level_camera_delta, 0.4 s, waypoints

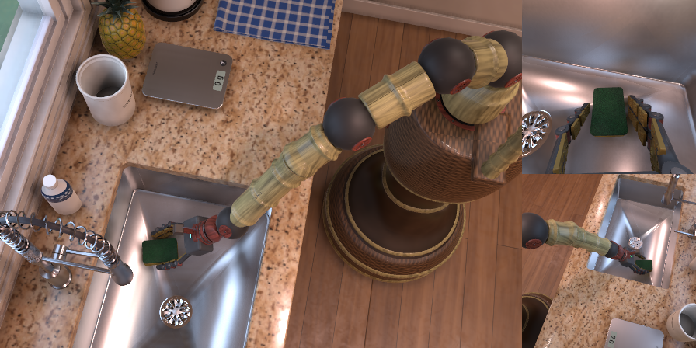R -185 1712 425, -69 72 -8, -11 0 99, 78. Camera 2450, 5 93 36, 100 -5 0

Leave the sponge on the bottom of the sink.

R500497500500500500501
